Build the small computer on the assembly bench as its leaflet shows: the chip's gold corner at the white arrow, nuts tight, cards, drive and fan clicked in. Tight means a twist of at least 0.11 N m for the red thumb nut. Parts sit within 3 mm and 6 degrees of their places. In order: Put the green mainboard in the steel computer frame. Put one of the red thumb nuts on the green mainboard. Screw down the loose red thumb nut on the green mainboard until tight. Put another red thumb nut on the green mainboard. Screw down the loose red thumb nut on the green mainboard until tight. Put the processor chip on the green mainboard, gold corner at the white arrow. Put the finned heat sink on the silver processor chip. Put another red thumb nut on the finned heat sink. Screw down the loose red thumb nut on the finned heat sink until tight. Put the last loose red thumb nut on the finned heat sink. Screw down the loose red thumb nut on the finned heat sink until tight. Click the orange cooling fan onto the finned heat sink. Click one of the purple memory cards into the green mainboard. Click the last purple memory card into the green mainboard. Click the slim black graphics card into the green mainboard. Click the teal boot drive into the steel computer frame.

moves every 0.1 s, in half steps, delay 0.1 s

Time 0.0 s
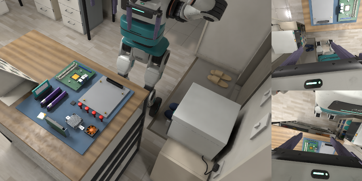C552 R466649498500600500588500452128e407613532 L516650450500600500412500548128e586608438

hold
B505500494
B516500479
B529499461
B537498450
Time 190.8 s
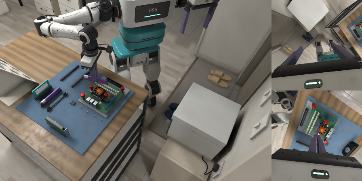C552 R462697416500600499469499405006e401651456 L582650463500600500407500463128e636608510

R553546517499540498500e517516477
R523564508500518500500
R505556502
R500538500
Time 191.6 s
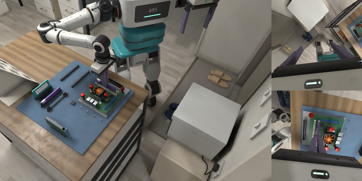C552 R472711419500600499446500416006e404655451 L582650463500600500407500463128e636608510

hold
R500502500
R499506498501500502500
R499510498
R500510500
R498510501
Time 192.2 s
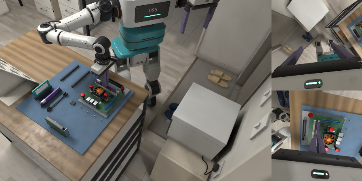C552 R472713419499600500446500416006e405656450 L582650463500600500407500462128e636608510

R498510501
R500510500
R500510500
R500510500
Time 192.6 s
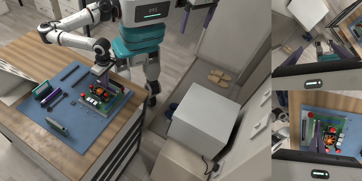C552 R472715419499600500446500416006e405656451 L582650463500600500407500462128e636608510

R500510500
R500510500
R500510500
R500510500
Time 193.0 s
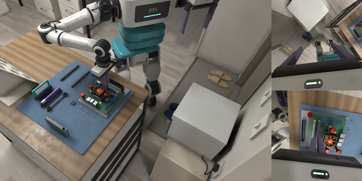C552 R472716419500600500446500416006e404656451 L582650463500600500407500462128e636608510

R498510501
hold
hold
R498504501
R498498501
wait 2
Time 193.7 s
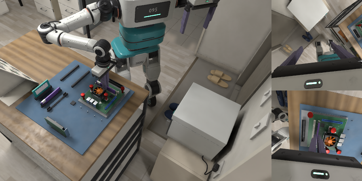C552 R472716419500600500446500416006e404656451 L582651463500600500407500462128e636608510

hold
R498498501500502500515
R498500501500502500509
hold
R500500500500500500500
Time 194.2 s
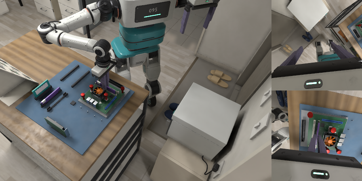C552 R472716419499600500446500416019e404656451 L582650463500600500407500462128e636608510

hold
hold
hold
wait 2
R500476500
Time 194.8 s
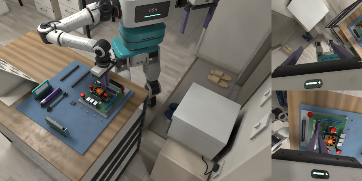C552 R472716419499600500446500416015e404656451 L582650463500600500407500463128e636608510

R496452500500498500507
R475444496500484500500
R451450490500468500500
R423472485500452500500
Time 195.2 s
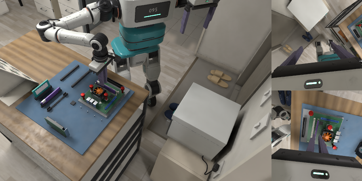C552 R468707418500600499453499412015e403654452 L582650463500600500407500462128e636608510

R403496480501440502500
R394506481501432502500
R394506481500430500500
R395506480500432500500e478476560
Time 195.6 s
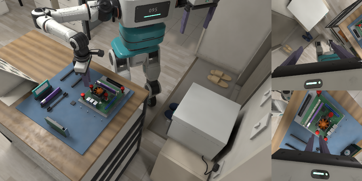C552 R450705415500600500491500400022e396647466 L582650463500600500407500462128e636608510

R394506478501432502500
R393504479501432502500
R394506481498430501500
R395506480498430501500
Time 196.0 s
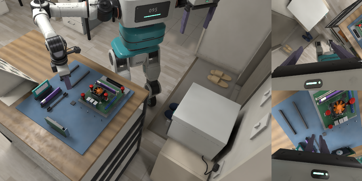C552 R423706409501600500547500412022e392642477 L582650463500600500407500462128e636608510

R398508481499434503500
R415520483499444503500
R439534488499458503500
R468538492498478501500
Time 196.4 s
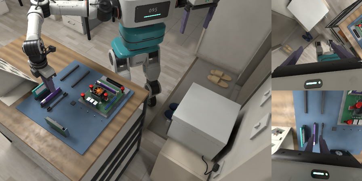C552 R403710406500600500581500441022e392640480 L582650463500600500407500462128e636608510

R490536499
R500522500
R502506499501500502500
hold
